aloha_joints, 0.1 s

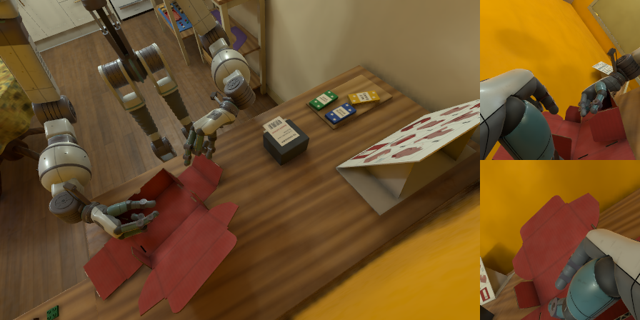R joints 5 17 2 93 93 -50 -2, 588 -161 61, 8 96 -27, 100 -7 4, 7, tips 21 38 153, 23 77 155, 9 55 94. L joints 5 21 -10 109 89 -51 -69, 530 49 110, 32 -61 -72, -32 65 -69, 59, tips 19 -3 153, 21 -111 155, 9 -54 93. Torso joints 560. Base. Camera 952 35 688, -49 18 -85, 50 86 -11
[0.081, 0.366, -0.172, 1.909, 1.545, -0.883, -1.196, 0.49, 0.019, -0.003, 0.153, 0.021, -0.111, 0.155, 0.009, -0.054, 0.093, 0.087, 0.295, 0.038, 1.622, 1.615, -0.869, -0.035, 0.06, 0.021, 0.038, 0.153, 0.023, 0.077, 0.155, 0.009, 0.055, 0.094, 0.560, 0.000, 0.000, 0.000]

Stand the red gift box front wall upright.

[0.066, 0.374, -0.147, 1.909, 1.591, -0.894, -1.217, 0.42, 0.024, -0.011, 0.154, 0.021, -0.111, 0.155, 0.009, -0.054, 0.093, 0.080, 0.286, 0.037, 1.630, 1.608, -0.855, -0.032, 0.05, 0.022, 0.039, 0.153, 0.023, 0.077, 0.155, 0.009, 0.055, 0.093, 0.560, 0.000, 0.000, 0.000]
